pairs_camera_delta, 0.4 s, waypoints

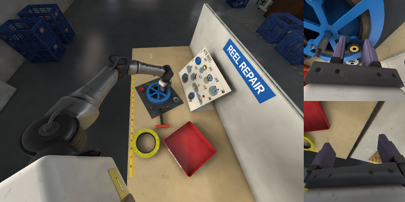R 398 353 238, 0 49 87, 61 69 -39, 94. L 102 -109 837, 0 50 87, 74 -59 34, 36. Head 52 60. Camera 742, 0 -49 -87

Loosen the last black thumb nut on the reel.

R: position x=+0 y=+0 z=+0 | L: position x=+0 y=+0 z=+0 rotation rx=+0.0 ry=+27.5 rz=+48.3 | head pan=-0.2 tilt=+0.0
